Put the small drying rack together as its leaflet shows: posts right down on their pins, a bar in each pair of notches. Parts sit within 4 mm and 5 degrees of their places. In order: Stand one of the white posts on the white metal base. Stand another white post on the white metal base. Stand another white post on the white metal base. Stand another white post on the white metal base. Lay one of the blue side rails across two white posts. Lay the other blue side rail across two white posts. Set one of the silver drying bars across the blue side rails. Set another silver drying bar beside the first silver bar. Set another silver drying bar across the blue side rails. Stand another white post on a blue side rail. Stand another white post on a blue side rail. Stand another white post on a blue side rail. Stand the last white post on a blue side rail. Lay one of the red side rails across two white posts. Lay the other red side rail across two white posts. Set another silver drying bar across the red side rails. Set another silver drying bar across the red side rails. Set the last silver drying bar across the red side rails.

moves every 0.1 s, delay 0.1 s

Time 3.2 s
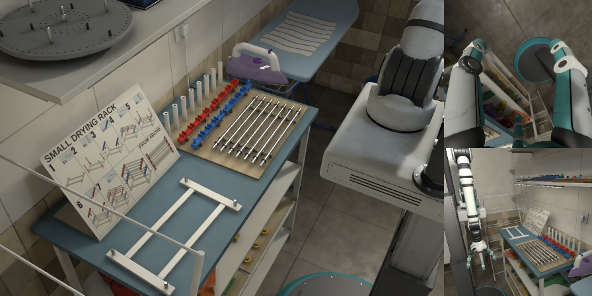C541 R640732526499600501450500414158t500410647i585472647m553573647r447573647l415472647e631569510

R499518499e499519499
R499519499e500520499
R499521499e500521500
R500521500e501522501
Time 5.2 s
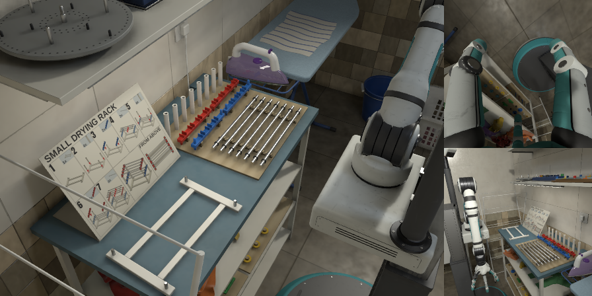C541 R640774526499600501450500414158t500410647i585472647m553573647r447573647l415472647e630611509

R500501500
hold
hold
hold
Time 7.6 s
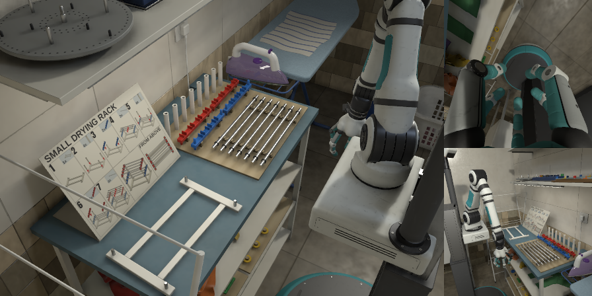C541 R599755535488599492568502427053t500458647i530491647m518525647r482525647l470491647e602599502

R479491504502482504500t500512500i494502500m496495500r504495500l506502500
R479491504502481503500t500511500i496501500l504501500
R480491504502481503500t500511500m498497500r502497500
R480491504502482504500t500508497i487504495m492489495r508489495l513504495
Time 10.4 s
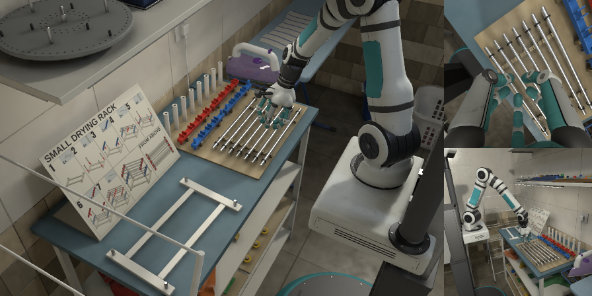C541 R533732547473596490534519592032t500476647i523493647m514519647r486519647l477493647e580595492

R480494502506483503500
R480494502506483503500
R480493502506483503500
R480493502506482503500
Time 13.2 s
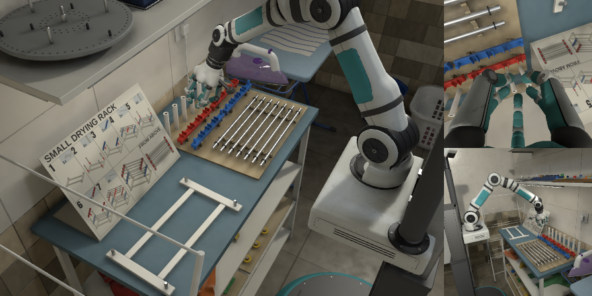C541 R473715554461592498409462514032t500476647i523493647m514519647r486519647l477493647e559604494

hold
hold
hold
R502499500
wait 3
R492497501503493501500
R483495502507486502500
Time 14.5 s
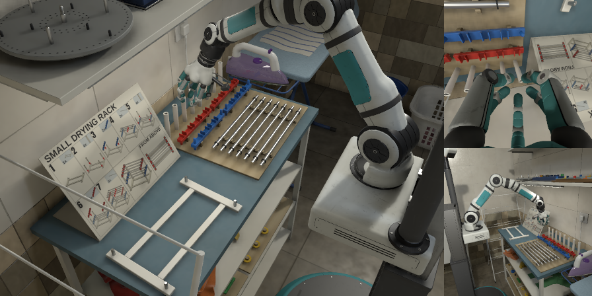C541 R464713556460592499410460485032t500476647i523493647m514519647r486519647l477493647e554608496

R480497502509484502500
R480498502509484502500
R481502502508484502500
R483504502507486502500
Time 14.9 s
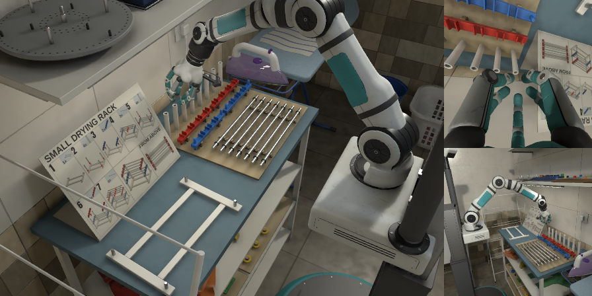C541 R454713557458591500418462457032t500476647i523493647m514519647r486519647l477493647e550612497

R488508502506490501500
R493510501504493501500
R497507500
hold
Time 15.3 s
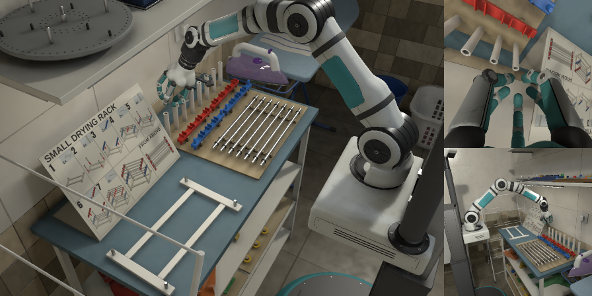C541 R449717558457590501426465443032t500476647i523493647m514519647r486519647l477493647e547615498

R501499500
hold
R501500500
R498506501501500500500
R495512503
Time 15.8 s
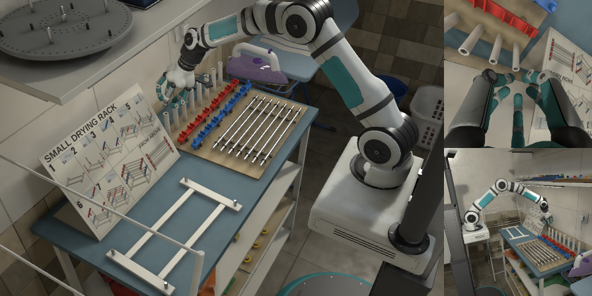C541 R448718558456590501426465443032t500476647i523493647m514519647r486519647l477493647e546616499

R493517503
R494519502
R497520501
R500520500
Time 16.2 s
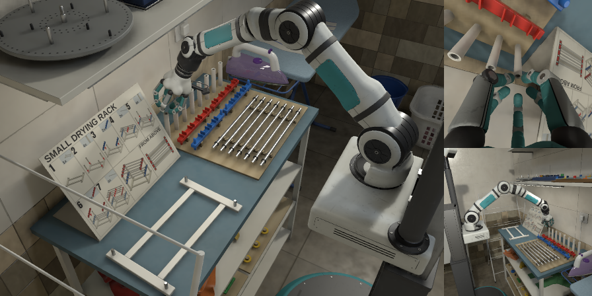C541 R445727559457590501426465443032t500476647i523493647m514519647r486519647l477493647e542622501

R501519500
R502519500t500502500i499501500m499498500r501498500l502500500
R501515500t500505500i495502500m497496500r503496500l505501500
R501511500t500505500m497496500r503496500
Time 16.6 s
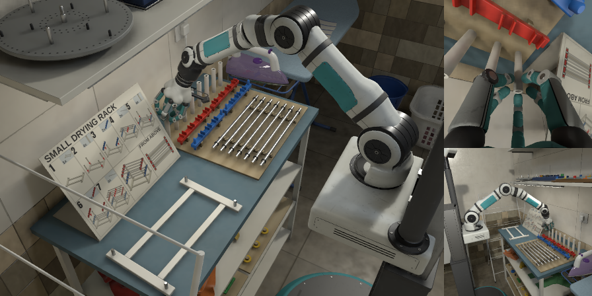C541 R445735559456590501426465443029t500478647i522493647m513518647r487518647l479493647e540625503

R501505500t500505500i495501500m497496500r503496500l505502500
Rt500505500i495501500m497496500r503495500l505502500
Rt500505500i495501500m497496500r503496500l505502500
R501499499500499500500t500505500i495502500m497495500r503495500l505502500
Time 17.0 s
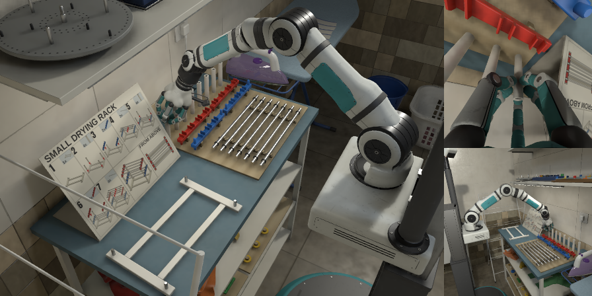C541 R445737559456590501426465443017t500484647i516495647m510514647r490514647l484495647e540626503

Rt500501500i499500500m497495500r501499500l505502500
R501499500t500504498i494502497m496495497r504494496l506502497
R501498500t500510493i485505490m491488490r510486489l514505490
R501493500t500517489i477507484m486481483r515480483l522507483
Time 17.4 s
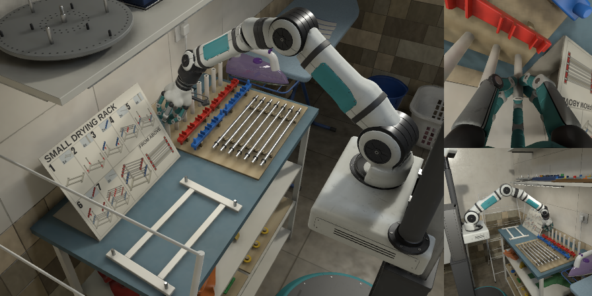C541 R445737559457590501426465442014t500485647i515495647m509512647r491512647l486495647e540626503

R501485500t500517489i476507483m485481483r515480483l523508483
R502479499i477506485l522508485
R504477495r514481485
R512477482501500498500t500516491m485482485l521508485
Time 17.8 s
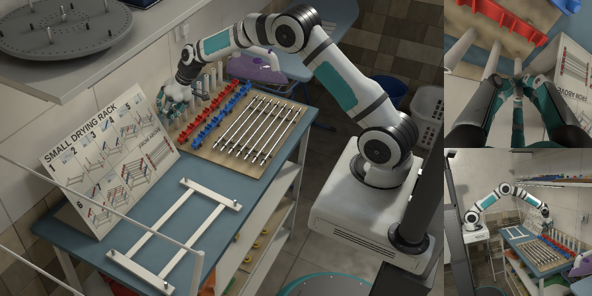C541 R446729558456590501426465442012t500486646i514496646m509511646r492511646l487495646e542622501

R521476468502499495500
R525477460502499493500
R525480457502499493500
R519485454502498494500
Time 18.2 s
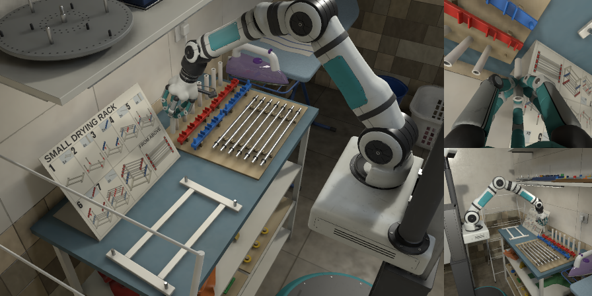C541 R456720542464593504424473440012t500486646i514496646m509511646r492511646l487495646e549608490

R511488451501498494500
R502492449500499495500
R495494448500499496500
R489497449t500516490i477505485m485483485r514482486l521509485
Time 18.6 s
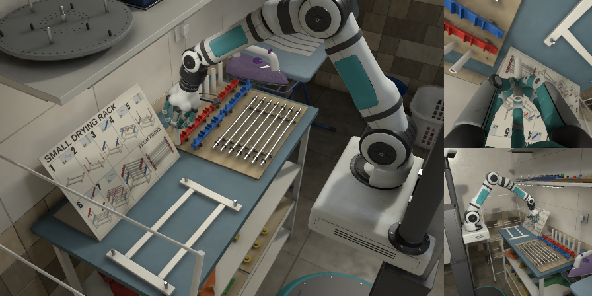C541 R457716520470595505424479439012t500486646i514496646m509511646r492511646l487495646e552601479

R485498450499498498500
R483500451
R481501452499499499500
R480502452499499499500
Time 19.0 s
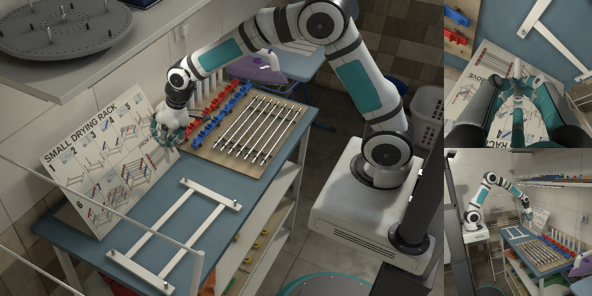C541 R449717498473596503424481437012t500486646i514496646m509511646r492511646l487495646e549602471

R480502452
R480503453498499500500
R480504453
R480504453499499499500i477504485m484483485
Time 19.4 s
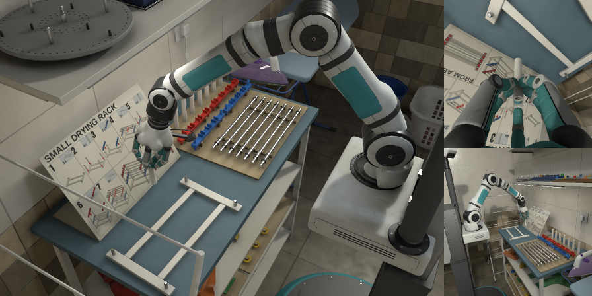C541 R439718477474596502425481437012t500486646i514496646m509511646r492511646l487495646e542605464

R480505452499499499500
R480506453
R480506453498499500500
R480507453
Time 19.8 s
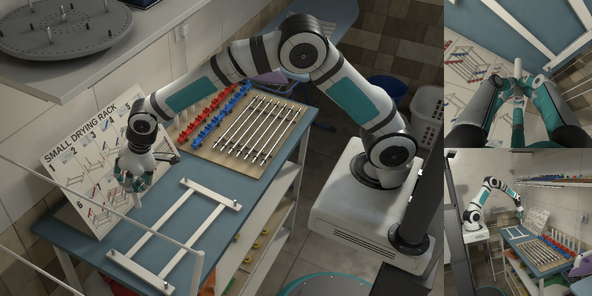C541 R429721456475597500425481436012t500486646i514496646m509511646r492511646l487495646e535612456

R480508454499499500500
R481508456499499500500r513483487
R483508460499499500500
R488509469499499500500
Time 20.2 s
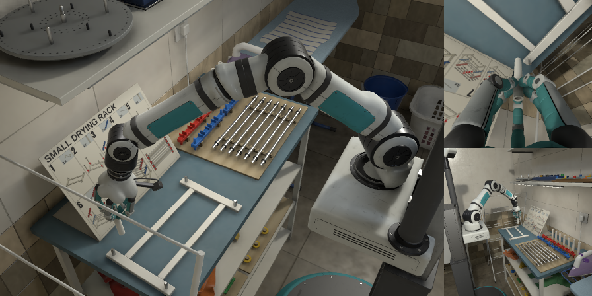C541 R420726436476597499426481435012t500486646i514496646m509511646r492511646l487495646e527621448

R492509479
R496504490
R500500497
hold
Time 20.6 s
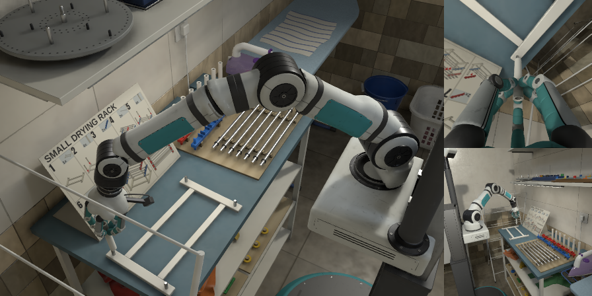C541 R418728430476597498426481435012t500486646i514496646m509511646r492511646l487495646e525625445

Ri477504485m483483485
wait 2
R501498501
R502498502
hold
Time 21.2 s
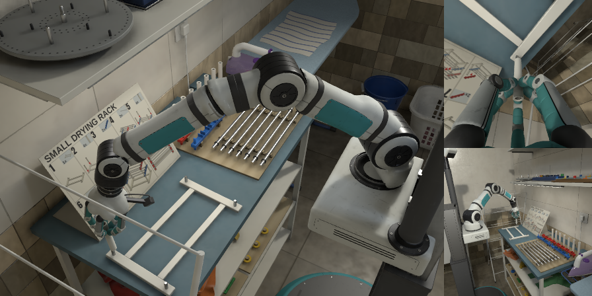C541 R418728430476597498426481435012t500487646i514496646m509511646r492511646l487495646e525624445

hold
R501498500
hold
R501499500500500501500
R502501501499500503500
R503501502499500504500
